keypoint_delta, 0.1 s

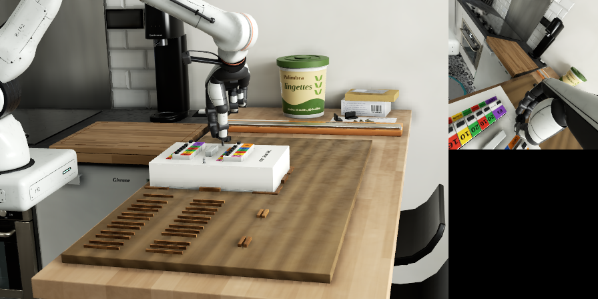R -26 426 1827, 0 100 -1, -18 1 98, 17, tips 20 45 177, 34 82 178, 9 84 178, -15 61 80, -31 60 73. Base. Camera 544, -1 25 97, 100 4 0

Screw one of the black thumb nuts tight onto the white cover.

R500501500495500514500500485t500514496i499493498m500493497r500501500l501499500 B500500500
